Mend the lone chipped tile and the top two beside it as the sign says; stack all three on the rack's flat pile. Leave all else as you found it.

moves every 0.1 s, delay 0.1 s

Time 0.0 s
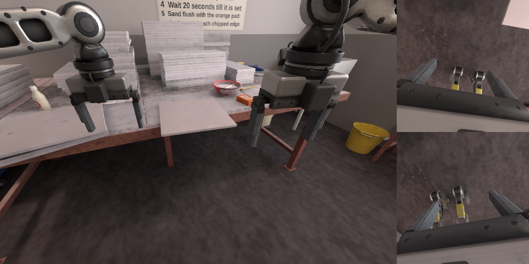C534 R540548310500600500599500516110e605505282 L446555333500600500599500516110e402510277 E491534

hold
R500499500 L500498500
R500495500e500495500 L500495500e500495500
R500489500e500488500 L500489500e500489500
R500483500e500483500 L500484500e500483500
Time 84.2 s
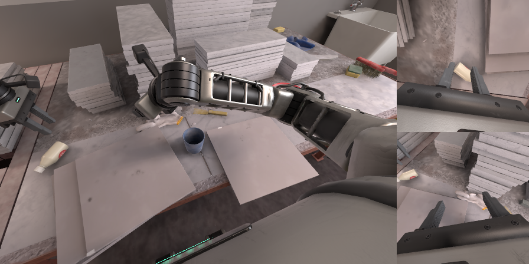C552 R462574334447564556558479579084e557564318 L379596328513598512530508405047e384548251 E479552

L490514495506476486505
L491514495508476487500
L491513496509475488505
L489512496510475488500
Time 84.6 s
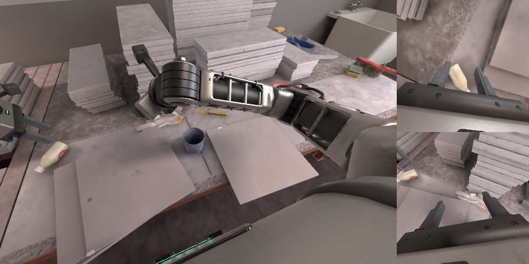C552 R462574334447564556558479579084e557564318 L375602325525592529564507423058e381554242 E479552

L489512497511476489505e493509467
L488513496512475490500
L487513496513475490505
L487512496513475491500
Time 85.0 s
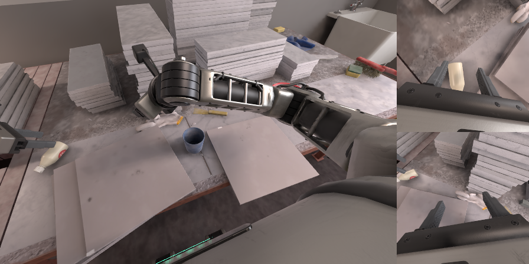C552 R462574334447564556558479579084e557564318 L370607324524581553588505454068e379558227 E479552

L487511496512477492500
L492507498508486495500
L497502499503495498500
hold
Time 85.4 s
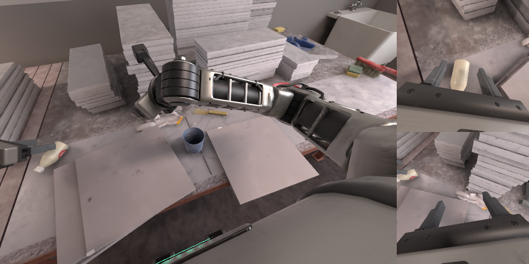C552 R462574334447564556558479579084e557564318 L366611322515571569598500479068e378561216 E479552

hold
L500513500
L500525500
L501528500
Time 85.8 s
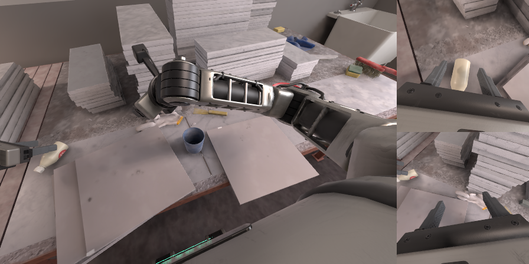C552 R462574334447564556558479579084e557564318 L366615322515571569598500479068e379562216 E479552

L501523500
L500520500
L500517500
L500510500
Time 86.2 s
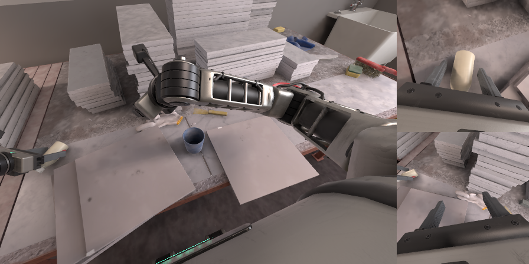C552 R462574334447564556558479579084e557564318 L366625322515571569598500479068e382567218 E479552

hold
hold
L500500500500499500495
hold
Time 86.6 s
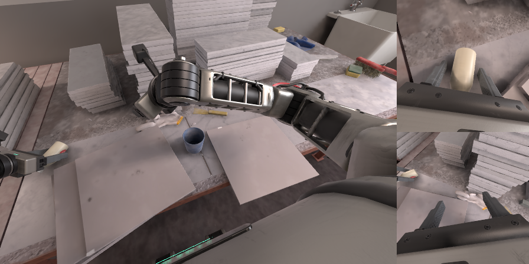C552 R462574334447564556558479579084e557564318 L366626322515571569598500479068e382568219 E479552

L500500500500500500495
hold
L500499500500500500495
hold
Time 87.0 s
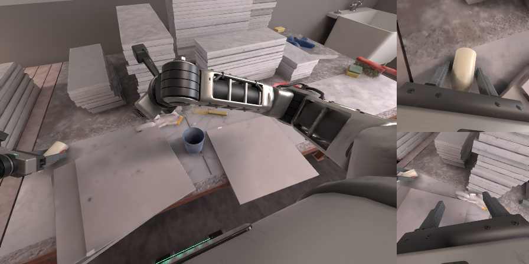C552 R462574334447564556558479579084e557564318 L366626322514571569598500479053e382568219 E479552

L500500500500500500495
hold
L500500500500500500495
hold
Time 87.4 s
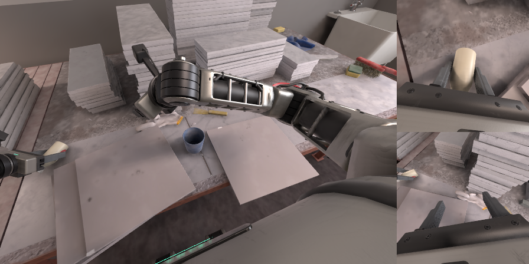C552 R462574334447564556558479579084e557564318 L366626322514571569598500479044e382568219 E479552

L500500500500500500495
hold
hold
hold
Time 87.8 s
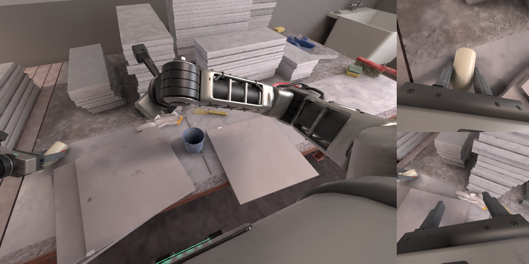C552 R462574334447564556558479579084e557564318 L366626322514571569598500479042e382568219 E479552

L500487500499501500495
L501475500498504501500
L502474501495510503500
L504483501491517505500
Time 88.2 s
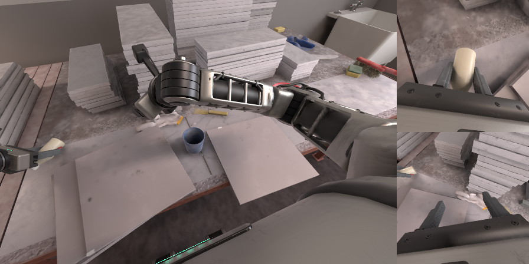C552 R462574334447564556558479579084e557564318 L366619322516572567597501475042e381566218 E479552

L504488502488522507500
L505491502487524508500
L505492501487525509500
L504492501487526510500
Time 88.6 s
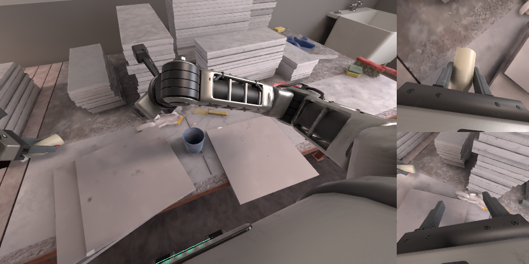C552 R462574334447564556558479579084e557564318 L368614323527585546583503445042e380561229 E479552

L503492501488526512500
L502492502489526513500
L501492502490526513500
L501491502491526514500
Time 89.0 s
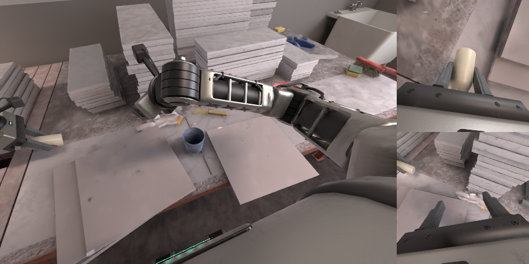C552 R462574334447564556558479579084e557564318 L369611324524595520555504417042e383556244 E479552

L500492503493526515500e507486517
L500493504495526516500e504488512
L500496505497526516500
L500498505499526516500
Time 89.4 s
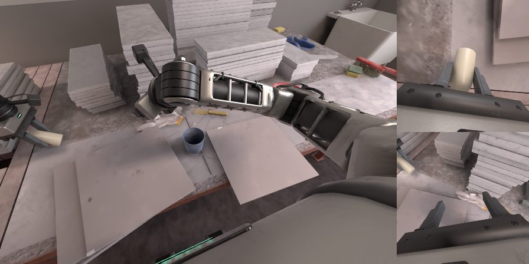C552 R462574334447564556558479579084e557564318 L369608325506600504518503402042e386550253 E479552

L499500506500526516500
L499501507502526516500
L500503508503526516500
L500505508505525516500
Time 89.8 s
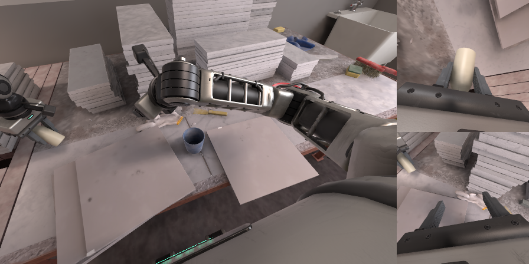C552 R462574334447564556558479579084e557564318 L369608328483598507478504403042e386550252 E479552

L500505509506525515500
L501505509508526514500
L502504510509526513500
L502505510510526512500
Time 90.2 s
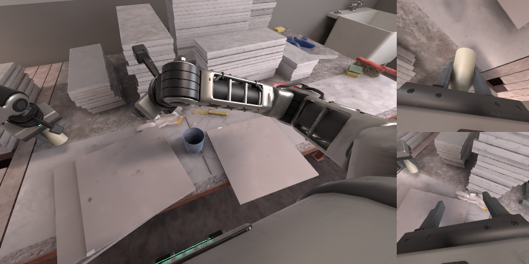C552 R462574334447564556558479579084e557564318 L369610332468591527442504419042e383551247 E479552

L503504511512526511500
L504504511513526511500
L505503511513526511500
L505503510512525510500
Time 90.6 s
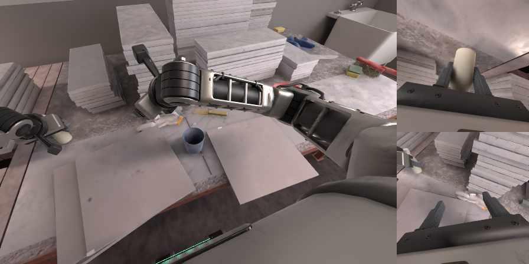C552 R462574334447564556558479579084e557564318 L371612336469578554415502448042e380553238 E479552

L503502505508516505500
hold
hold
hold
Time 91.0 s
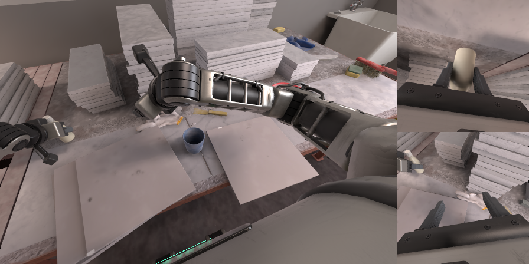C552 R462574334447564556558479579084e557564318 L372613338476571566406501465042e378554233 E479552

L500510501
L500520501
L500522500
L500515500
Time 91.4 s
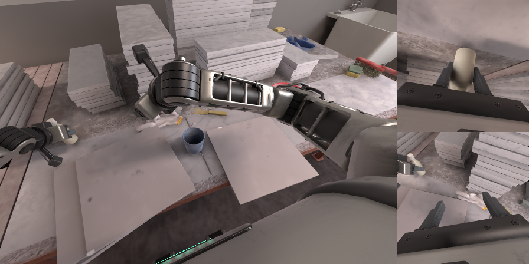C552 R462574334447564556558479579084e557564318 L372618338476571566406501465042e379556234 E479552

L500507500
L500503500500500500526
hold
hold
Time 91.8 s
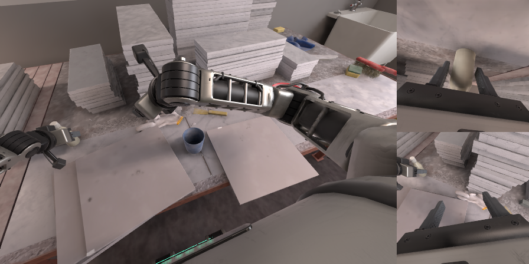C552 R462574334447564556558479579084e557564318 L372621339476571566406501465068e380558234 E479552

hold
hold
hold
L500482500
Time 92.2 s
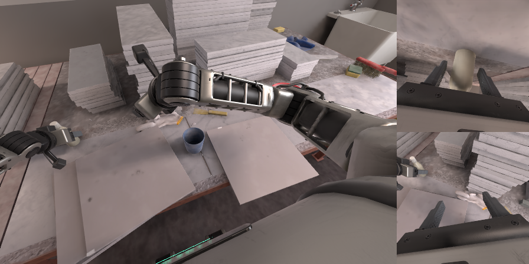C552 R462574334447564556558479579084e557564318 L372622339476571566406501465068e380558234 E479552

L499463500499498500500
L498450499497492499500
L498449498494485496497e495476509
L498451499492479494500
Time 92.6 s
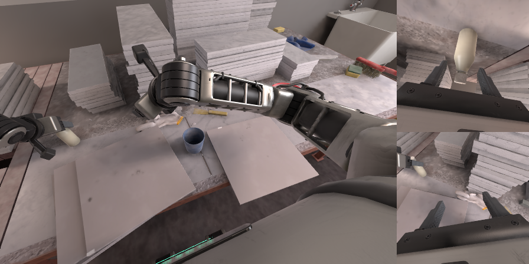C552 R462574334447564556558479579084e557564318 L371606338472573562410501457066e378553234 E479552

L498457498492475493500
L499469498493473491500
L498479498493472490497
L499488497494472489500
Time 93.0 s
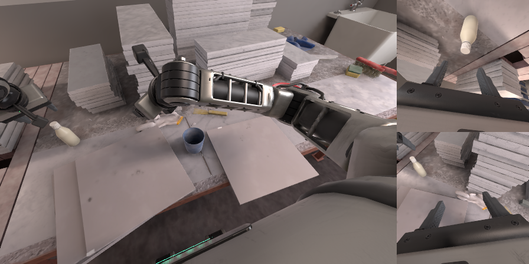C552 R462574334447564556558479579084e557564318 L370589337462583541432504427062e379545242 E479552

L500493497495472489500
L500498498496472488500
L501499499496473488497
L501501498496473488500
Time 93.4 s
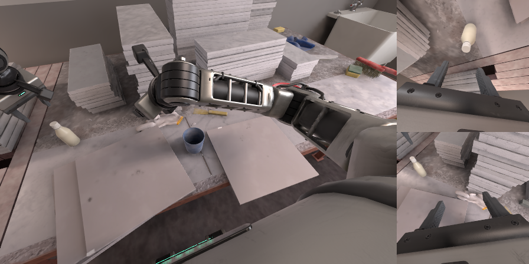C552 R462574334447564556558479579084e557564318 L370587336465592519468507405059e384543253 E479552

L502501498497472488500
L502503498497472488500
L502504499498472488500
L503505500499472488500
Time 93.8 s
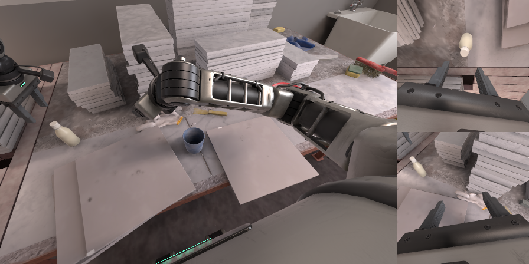C552 R462574334447564556558479579084e557564318 L371587336478598502511504401059e391541262 E479552

L503506501500473488497
L502509502502473488500
L502511502504474490500
L501508501503483494500
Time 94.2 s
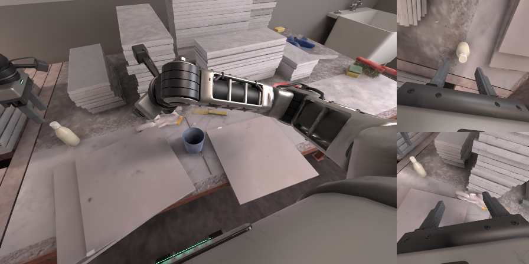C552 R462574334447564556558479579084e557564318 L372591336497600498550500414056e397540269 E479552

hold
hold
hold
hold
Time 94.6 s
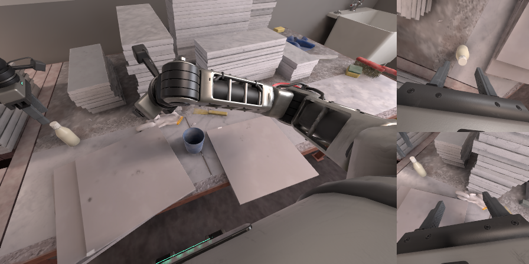C552 R462574334447564556558479579084e557564318 L373592336500600500559500419056e398540269 E479552

hold
L500513500
L500526500
L500529500
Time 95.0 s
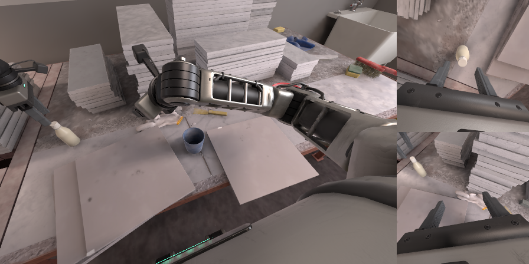C552 R462574334447564556558479579084e557564318 L373596336500600500558500419056e398541269 E479552

L500522500
L500512500
hold
hold
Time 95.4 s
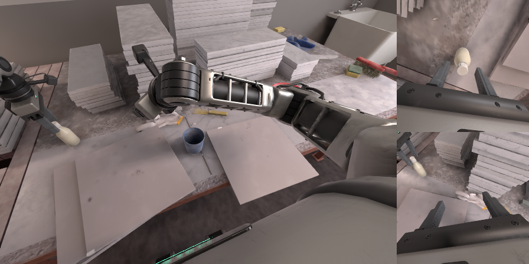C552 R462574334447564556558479579084e557564318 L373603336500600500558500419056e400545270 E479552

L500500500500500500460
L500500500500500500460
L500500500500500500466
hold
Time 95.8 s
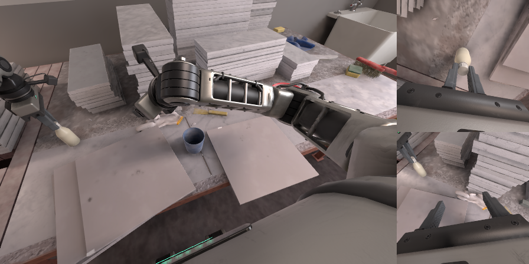C552 R462574334447564556558479579084e557564318 L373604336500600500558500419022e400545270 E479552

hold
hold
hold
hold
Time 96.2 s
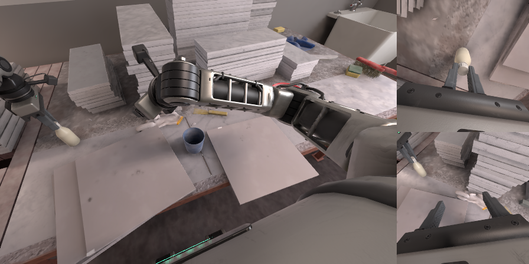C552 R462574334447564556558479579084e557564318 L373604336500600500558500419021e400545270 E479552

R478490496505496503511 L501486500500503500500
R456482492510492507503 L503474499500507501500
R445483489513489509500 L506474497501515503500e482494485
R445490490513489510497 L510482494501524504500e481500482
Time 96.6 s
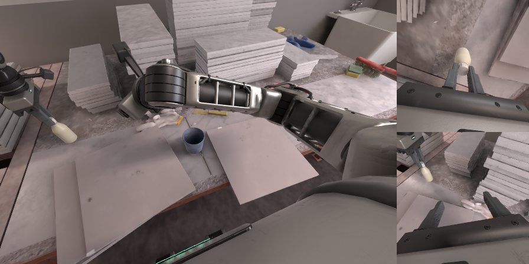C552 R450569332438555557553475581087e551564319 L373597336499600500552501415021e398544268 E479552

R446497490512489510500 L514487493500530505500e484503483
R448505489511490510497 L515489494500532506500
R455515490510491509500 L515489493500532506500
R462525492509492508497e485517485 L515489494501532505500
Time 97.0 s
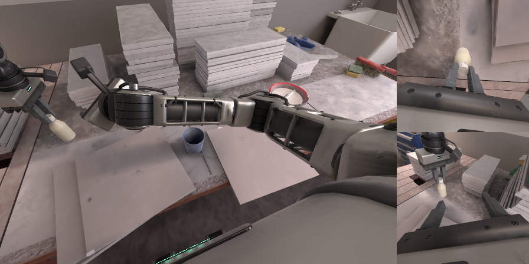C552 R427569328424535554544468584081e538567316 L379591333491600503510504401021e391544261 E479552

R469537493507493507500e489520482 L515489494501532505500
R475543494505495506500e491523480 L516489495501533505500
R486530496503497503500e495516486 L516489495502533505500
L516488495503532504500
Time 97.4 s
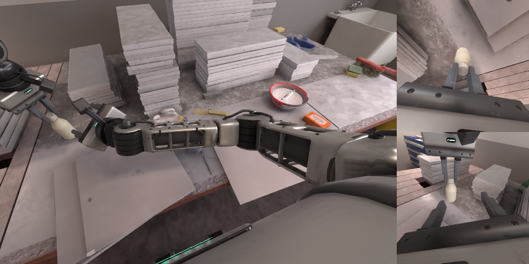C552 R415582325417524550541464584078e532576308 L385587331486599510467505406021e386544255 E479552

R500501500 L517488495504532504500
L517489495504533504500
L517489495505533503500
L517488495505532502500
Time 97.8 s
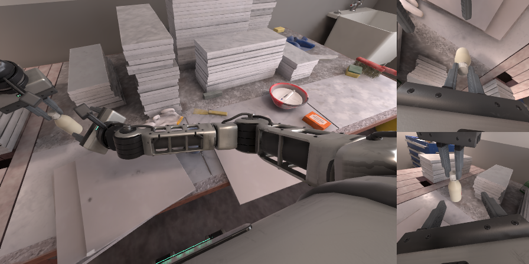C552 R414585325416523550540463584078e532577307 L393581328488597523422505437021e382543248 E479552

L518488495505532502500
L518489495505533502500
L518489494505533502500
L517489494505530502500
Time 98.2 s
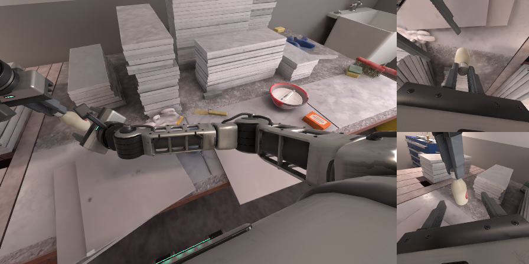C552 R414585325416523550540463584078e532577307 L401577326499594534402506481021e379543242 E479552

L511493497504519501500
hold
L501500500500501500500
hold
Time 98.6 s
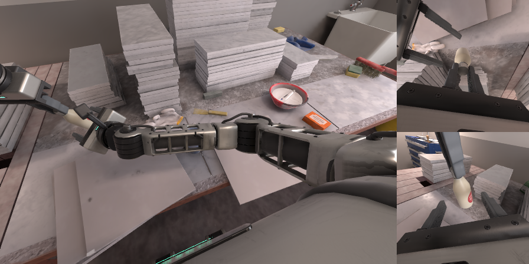C552 R414585325416523550540463584078e532577307 L405574325506593537400505505021e377543239 E479552

hold
R489503507
R478506513500500499493
R475506514 L499500500
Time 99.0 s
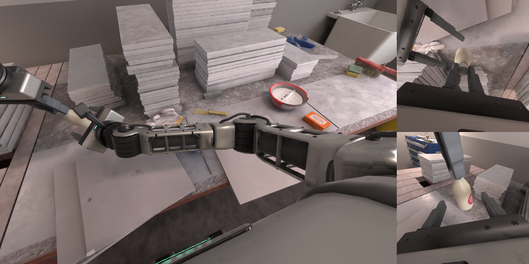C552 R411586327416523550540463584078e530577307 L405574325506593537400505505021e377543239 E479552

R478506513500500499493
R480506513
R481505511500500500496
R488503506
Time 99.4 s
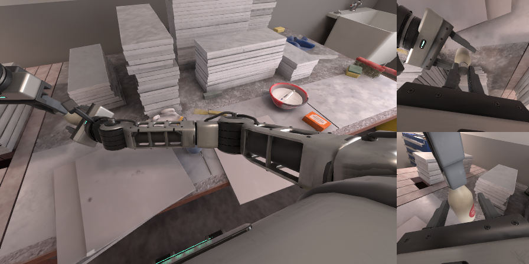C552 R401589333417524550539463584060e521574305 L405574325506593537400505505021e377543239 E479552

hold
hold
R501500500500500500493
hold
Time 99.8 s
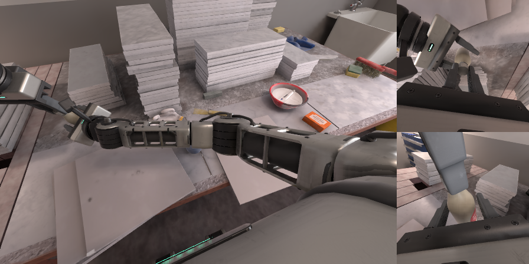C552 R399589334416523550540463584053e517573303 L405574325506593537400505505021e377543239 E479552

R500500500500500500493
R500500500
R500500500500500500493
hold
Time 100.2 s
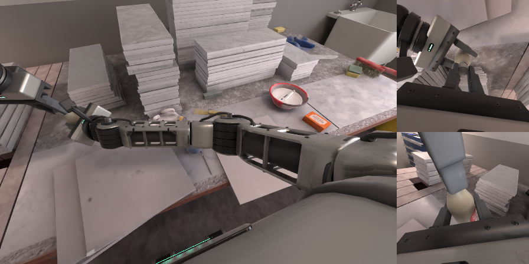C552 R399589334416524550540463584043e518573303 L405574325506593537400505505021e377543239 E479552

R500500500500500500493
hold
R500500500500500500493
hold
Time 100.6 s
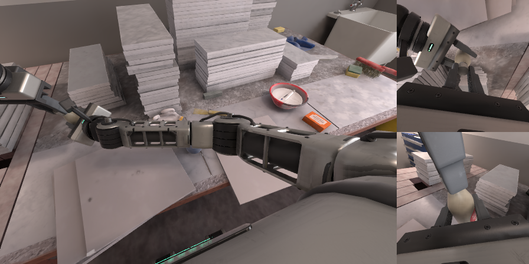C552 R399589334416524550540463584041e518573303 L405574325506593537400505505021e377543239 E479552

hold
L500500500500497499500
L500500500499492497500
L500499500499485494500
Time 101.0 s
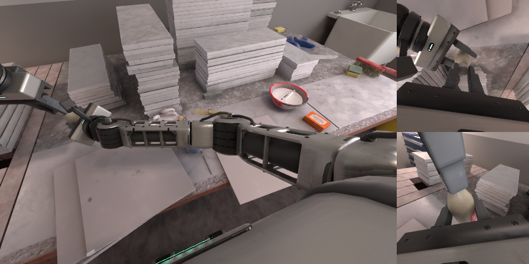C552 R399589334416524549539463585041e518573304 L405574325506593537400505502021e377543239 E479552

L500499500499477491500
L500500500498466486500e500500500
L500500500497457483500
L500499500497454482500
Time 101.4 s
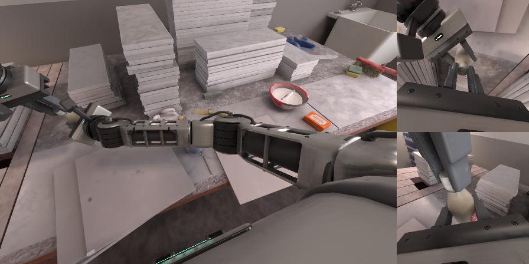C552 R400589334416524549539463584041e518573304 L405574325506593537409521464021e377543239 E479552

R500500500500501500500 L500500500497454481500
L500499500497454482500
L500499500497454482500
L500500500498453482500
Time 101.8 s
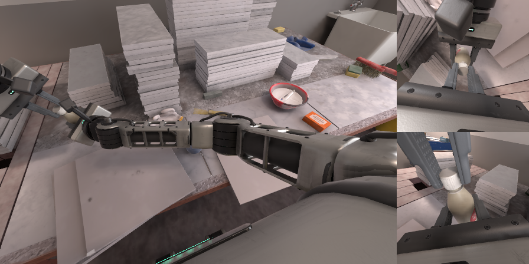C552 R400589334416523550540463584041e518574303 L405574325506593537460536416021e378545240 E479552

L500500500498453482500
L500499500497453482500e501502501
L500499501497453482500
L500499501498454482500
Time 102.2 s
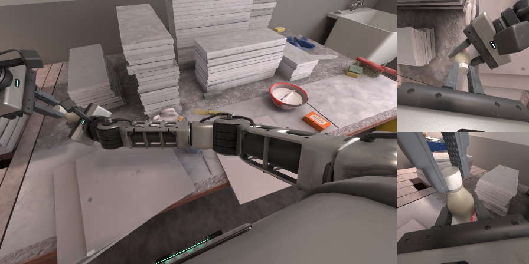C552 R400589334416523550540463584041e518574303 L405574325506593537533533411021e379547240 E479552

L500500500498454482500
L500500500497453482500
L500500500497453482500
L500499500497453482500
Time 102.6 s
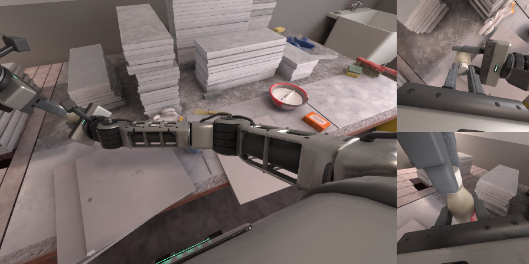C552 R400589334416523550540463584041e518574303 L405574325507593537588512454021e379549241 E479552

L500499500497453482500e501503501
L500499501497453482500
L500500500497453482500
L499500500497453483500
